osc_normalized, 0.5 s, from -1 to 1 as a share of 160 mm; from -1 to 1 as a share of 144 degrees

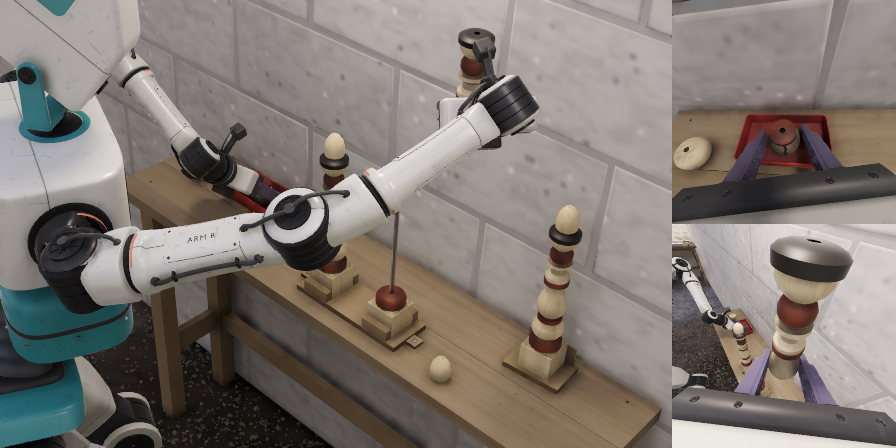R 644 -200 473, 24 76 -60, 95 -30 0, 48. L 513 373 23, 61 38 -69, 53 -85 1, 63. Base. Camera -67 -1340 1256, 33 74 -59, 92 -39 2

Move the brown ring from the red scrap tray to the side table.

[0.000, 0.000, 0.000, 0.000, 0.000, 0.000, 0.41, 0.006, 0.006, 0.206, 0.005, 0.001, 0.003, 0.02, 0.000, 0.000, 0.000]
